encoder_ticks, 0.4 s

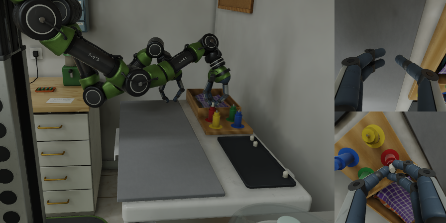R joints -25 48 66 -31 -95 -135, 693 2 98, -12 -3 -99, -86 50 9, 0, tips 0 -9 145, 12 13 146, -12 -1 143. L joints -15 14 123 -10 -97 -169, 530 122 80, 0 0 -100, 100 1 0, 19, tips 0 18 145, 12 -17 146, -12 -17 146. Torso joints 548. Base. Camera 342 -1245 513, 12 93 -34, 99 -12 2
1768,2599,2801,1700,968,513,0,0,-9,145,12,13,146,-12,-1,143,1878,2202,3443,1933,946,123,19,0,18,145,12,-17,146,-12,-17,146,548,0,0,2048

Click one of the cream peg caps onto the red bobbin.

1767,2595,2797,1700,974,518,0,0,7,137,12,-9,135,-12,-6,140,1879,2203,3442,1933,946,122,19,0,18,145,12,-17,146,-12,-17,146,547,0,0,2048
